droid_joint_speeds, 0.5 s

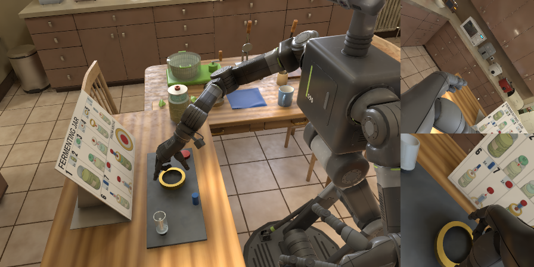R joints 59 25 -70 92 -146 73 -127, 538 -51 948, 0 0 -100, 98 19 0, 74, tips 15 -12 123, 19 106 124, 5 48 97, -10 40 66, -22 39 60. L joints -2 32 68 127 86 -85 74, 318 443 1238, 63 -77 -9, -75 -64 19, 96, tips 15 12 123, 21 -106 124, 4 -106 125, -13 -107 122, -28 -104 102. Torso joints 387. Base. Camera 521 725 1718, -10 -78 -62, -99 16 -5

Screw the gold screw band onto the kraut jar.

[0.00, 0.00, 0.00, 0.00, 0.00, 0.00, 0.00, 0.00, 0.000, 0.000, 0.000, 0.005, 0.000, 0.000, 0.003, 0.084, 0.022, 0.000, 0.000, 0.000, 0.000, 0.000, 0.000, 0.00, 0.00, 0.00, 0.00, 0.00, 0.00, 0.00, 0.00, 0.000, 0.000, 0.000, 0.000, 0.000, 0.000, 0.000, 0.000, 0.000, 0.000, 0.000, 0.000, 0.000, 0.000, 0.000, 0.000, 0.000, 0.000, 0.000]
